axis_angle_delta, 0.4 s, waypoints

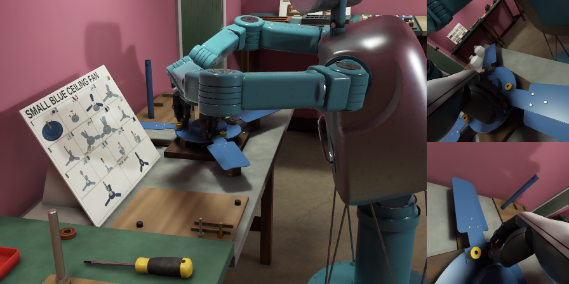R 608 -29 77, 1 0 -100, 63 -77 0, 11, tips 14 34 123, 24 59 124, 6 59 124. L 507 78 77, 0 -1 -100, 19 98 -1, 12, tips 16 -32 124, 24 -59 125, 6 -60 125. Base. Camera 146 1512 616, 22 -91 -36, -97 -23 -2

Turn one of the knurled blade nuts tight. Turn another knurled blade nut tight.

right position: 0.0 -0.1 0.0; rotation: -0.03 0.04 1.00 13.3; gripper: 1.6; thumb: 0.0 -0.2 0.0; index: 0.0 0.2 0.0; middle: 0.0 0.3 0.0
left position: 0.0 -0.1 0.0; rotation: 0.02 0.00 1.00 13.4; gripper: 1.8; thumb: 0.0 0.3 0.0; index: 0.0 -0.3 0.0; middle: 0.0 -0.3 0.0
base: 0.0 0.0 0.0
